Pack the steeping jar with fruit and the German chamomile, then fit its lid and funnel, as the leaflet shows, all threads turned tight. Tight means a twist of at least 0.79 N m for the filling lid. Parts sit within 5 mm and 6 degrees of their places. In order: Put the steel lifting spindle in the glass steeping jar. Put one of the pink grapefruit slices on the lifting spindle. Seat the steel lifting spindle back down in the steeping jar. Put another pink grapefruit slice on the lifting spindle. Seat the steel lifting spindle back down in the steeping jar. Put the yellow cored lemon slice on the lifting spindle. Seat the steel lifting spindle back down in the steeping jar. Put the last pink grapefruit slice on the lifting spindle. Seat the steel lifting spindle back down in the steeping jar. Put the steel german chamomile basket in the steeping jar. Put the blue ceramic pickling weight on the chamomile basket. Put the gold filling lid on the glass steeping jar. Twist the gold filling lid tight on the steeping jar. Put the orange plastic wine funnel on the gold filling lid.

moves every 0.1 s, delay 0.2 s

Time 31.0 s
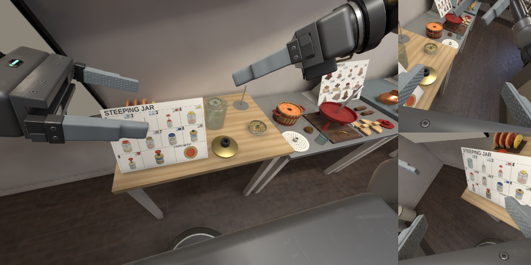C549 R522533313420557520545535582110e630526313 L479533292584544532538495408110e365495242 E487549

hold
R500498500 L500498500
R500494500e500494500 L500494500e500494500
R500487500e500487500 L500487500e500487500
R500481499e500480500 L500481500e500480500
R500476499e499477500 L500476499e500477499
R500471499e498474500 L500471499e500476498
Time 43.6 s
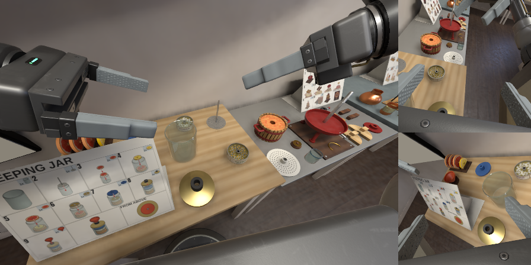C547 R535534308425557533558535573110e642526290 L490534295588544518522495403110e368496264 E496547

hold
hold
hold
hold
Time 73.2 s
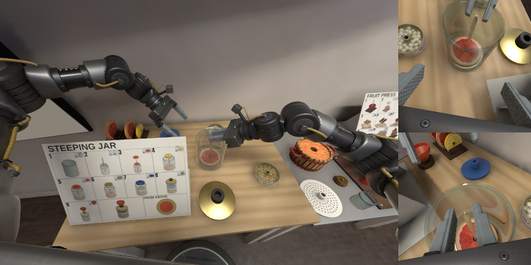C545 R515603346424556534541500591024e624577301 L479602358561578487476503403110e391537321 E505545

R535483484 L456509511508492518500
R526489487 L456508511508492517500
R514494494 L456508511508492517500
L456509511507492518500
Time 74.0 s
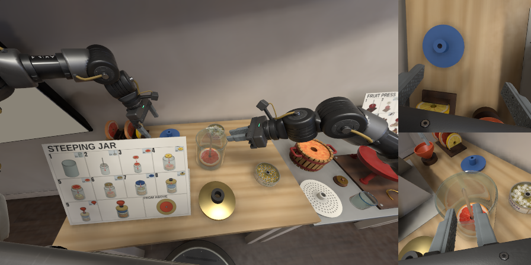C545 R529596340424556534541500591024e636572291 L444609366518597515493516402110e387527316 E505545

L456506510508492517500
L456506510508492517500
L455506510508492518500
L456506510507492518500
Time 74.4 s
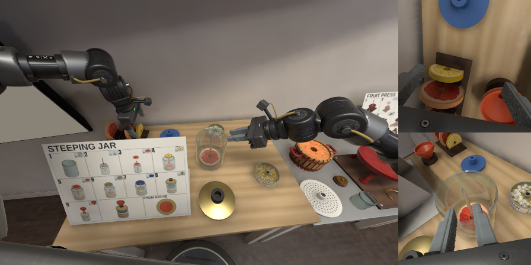C545 R529596340424556534541500591024e636572291 L427611370494596526499526403110e387525315 E505545

L455506510507491518500
L456505510508492518500
L457505509508492517500
L460504509507493516500
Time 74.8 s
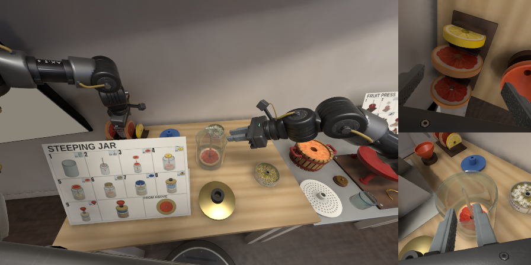C545 R529596340424556534541500591024e636572291 L409613374469589533502535406110e390526317 E505545

L467504507506494513500
L476503505505495510500e508503506
L487502502
hold
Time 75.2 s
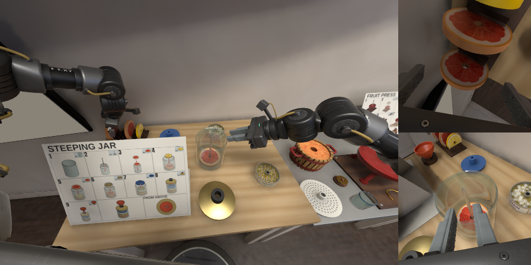C545 R529596340424556534541500591024e636572291 L396615377451579536503543410110e392528319 E505545

hold
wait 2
L496508504
L492518507
L487528509
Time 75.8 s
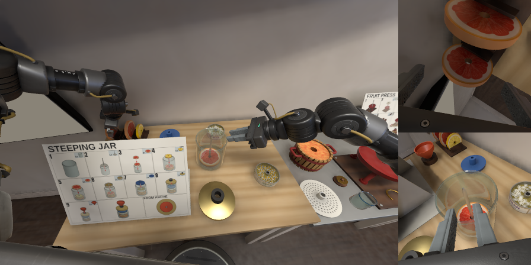C545 R529597340424556534541500591024e636572291 L395615377449578537503544410110e392528320 E505545

L485531510500500501500
L485528510
L488523508500500500500e494522501
L492516506e493520500
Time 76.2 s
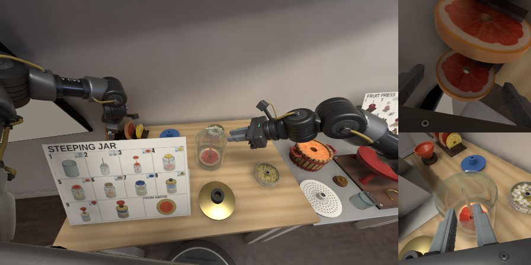C545 R529597340424556534541500591024e636572291 L389627381448578536503544410110e392536322 E505545

L494513504
hold
L499503501
hold
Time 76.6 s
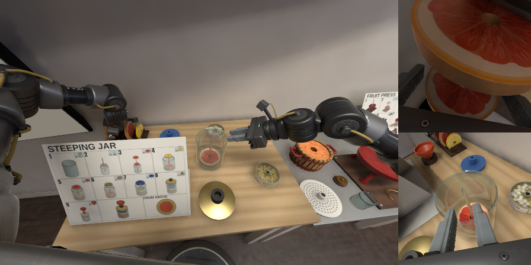C545 R529596340424556534541500591024e636572291 L387632383449578536503544410110e390542322 E505545

hold
hold
L499500500500500500495
hold
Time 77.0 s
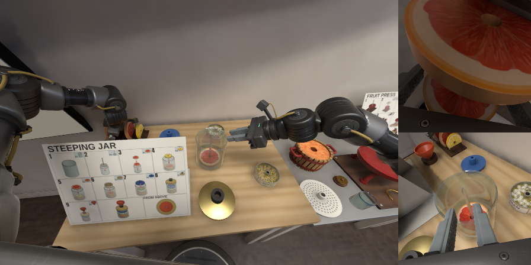C545 R529596340424556534541500591024e636572291 L386632383449578536503544410110e390542322 E505545

hold
L501499499500500500495
hold
L500500500500500500495
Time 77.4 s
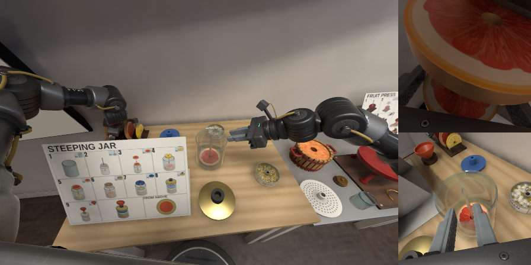C545 R529596340424556534541500591024e636572291 L386632383449578536503544410102e390542322 E505545

hold
L500501500500500500495
L500501500
hold
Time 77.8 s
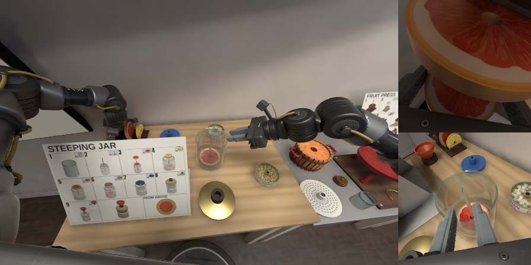C545 R529596340424556534541500591024e636572291 L386632383449578536503544410098e390542322 E505545

hold
L500501500500500500496
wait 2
L500490500
L500477500
L501460500
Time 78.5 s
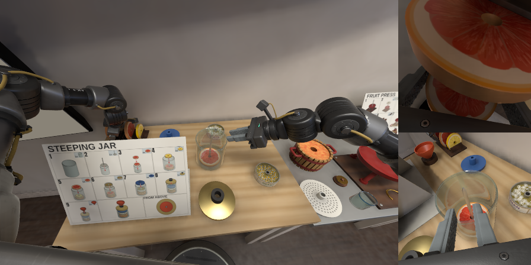C545 R529596340424556534541500591024e636572291 L386632383449578536503544410097e390542322 E505545

L503450499500500499500
L509445497499501497500
L517447495497503494500e498465488
L531454492495505490500e503461488
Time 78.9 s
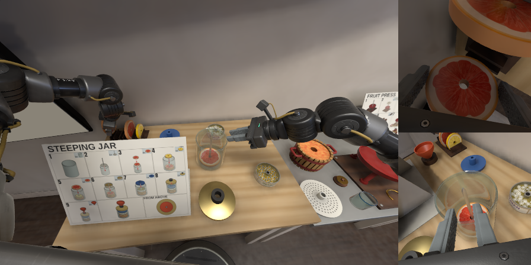C545 R529596340424556534541500591024e636572291 L387617383450578537503544410097e388531318 E505545

L542465489493506487500e505466490
L550478486493507485500e503478493
L553488486492508483500e500490495
L553496485492508483500e499496497
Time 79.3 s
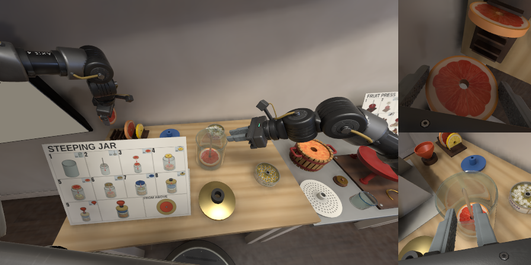C545 R529597340424556534541500591024e636572291 L400600380463587534503537407097e389519314 E505545

L554498485492508482500
L554498485492509482500
L555497485492509482500
L554497484492509482500
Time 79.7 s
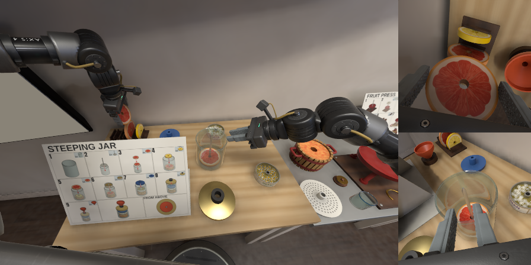C545 R529597340424556534541500591024e636572291 L423598374491596527499527404097e388518313 E505545

L555497484492508482500
L554497484491508482500
L555497484491508483500
L554496484492509483500
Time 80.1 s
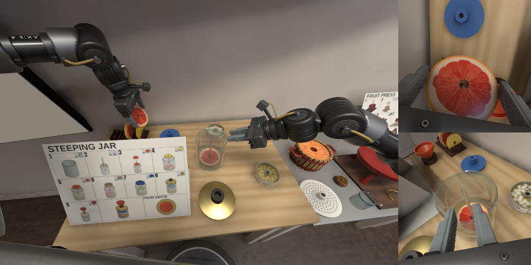C545 R529597340424556534541500591024e636572291 L441597368512598518494519402097e389520315 E505545

L554496484492508482500
L553495484492508482500
L553495484492508482500
L553496484492509482500
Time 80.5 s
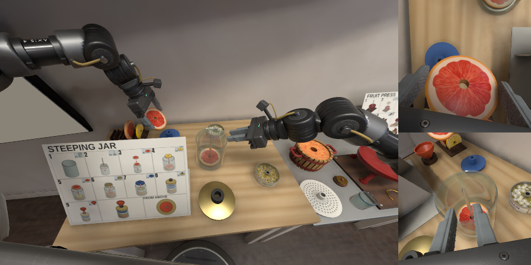C545 R529597340424556534541500591024e636572291 L461595362535593505487510401097e391525318 E505545

L553498484492508482500
L553500484492508482500
L553501484492508482500
L552503484492508481500
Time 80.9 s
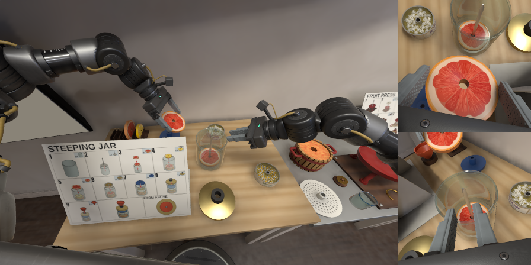C545 R529597340424556534541500591024e636572291 L484594356557581489476503403097e395533322 E505545

L551505485492508482500
L549507485492508482500
L547508486493508483500
L538509489494506486500
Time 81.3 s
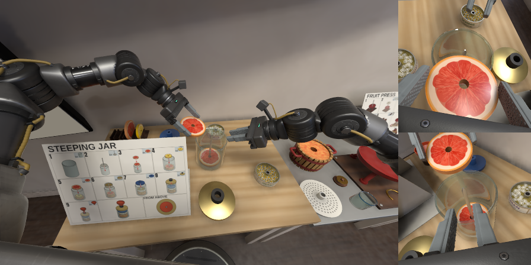C545 R529597340424556534541500591024e636572291 L504595350572564474466500406097e402545328 E505545

L529508491495504489500
L516504495
L506502497499501497500
hold
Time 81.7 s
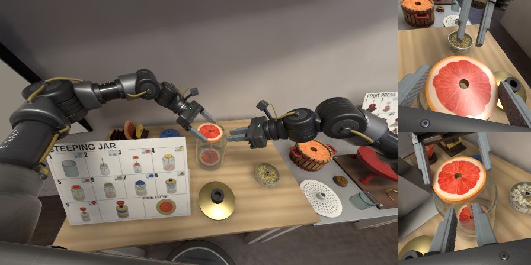C545 R529597340424556534541500591024e636572291 L515598346579551465460499409097e408555330 E505545

hold
hold
L499507501
R498500500 L497515502
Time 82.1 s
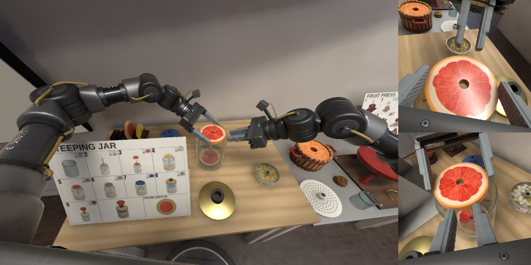C545 R529597340424556534541500591024e636572291 L516598346579550465459500409097e408556330 E505545

R491503504 L497520501
R482506508 L499519500
R472510513 L500516500
R467512514 L500513500
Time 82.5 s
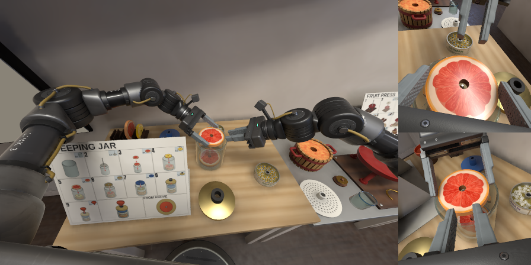C545 R526598342424556534541500591024e633573294 L515604347579550464459500409097e408559330 E505545

R469511513 L500507500
R477507510
R487504506
hold
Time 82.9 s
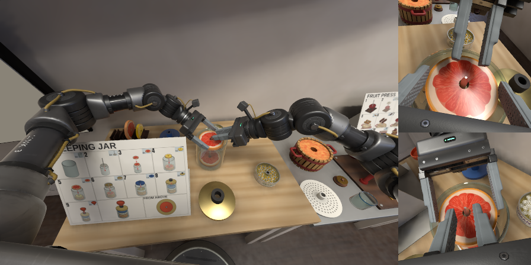C545 R515602347424556534541500591024e624576301 L515608346579550464459500409097e409561330 E505545

hold
hold
hold
R498503500 L499500500
R497506501
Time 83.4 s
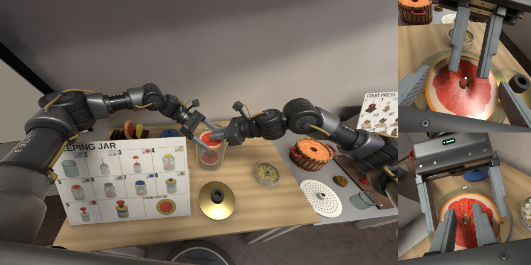C545 R513602347424556534541500591024e622577302 L515608346579550465459500409097e409561330 E505545

R496508501499500500500
R497507501
R498505500
hold
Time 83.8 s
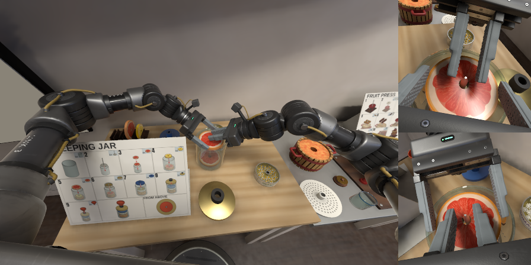C545 R512605348424556533541501591024e621579302 L515608347579550465459500409097e409561330 E505545

hold
hold
R500500500500500500476
hold
hold
